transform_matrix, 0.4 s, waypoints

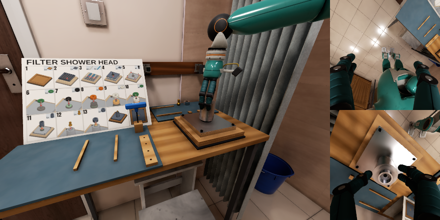R 300 -501 111, 2 1 -100, -13 99 1, 57, tips 0 -37 145, 12 37 147, -12 37 147. L 342 184 389, 0 -7 -100, 4 -100 7, 126, tips 0 75 145, 12 -74 147, -12 -74 147. Base. Head -52 22. Camera 165 -73 251, 58 -73 -37, -78 -62 0
right matrix: -0.992 -0.126 0.017 0.300 -0.126 0.992 0.013 -0.501 -0.019 0.011 -1.000 0.111; gripper: 0.057; thumb: 0.000 -0.037 0.145; index: 0.012 0.037 0.147; middle: -0.012 0.037 0.147
left matrix: 0.999 0.043 -0.002 0.342 0.043 -0.996 -0.073 0.184 -0.005 0.072 -0.997 0.389; gripper: 0.126; thumb: 0.000 0.075 0.145; index: 0.012 -0.074 0.147; middle: -0.012 -0.074 0.147
base: 0.000 0.000 0.000
head: -0.900 0.383

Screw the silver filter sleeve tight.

right matrix: -0.992 -0.126 0.023 0.300 -0.126 0.992 0.013 -0.503 -0.025 0.010 -1.000 0.112; gripper: 0.045; thumb: 0.000 -0.031 0.145; index: 0.012 0.030 0.147; middle: -0.012 0.030 0.147
left matrix: 0.999 0.043 -0.002 0.342 0.043 -0.996 -0.073 0.183 -0.005 0.072 -0.997 0.389
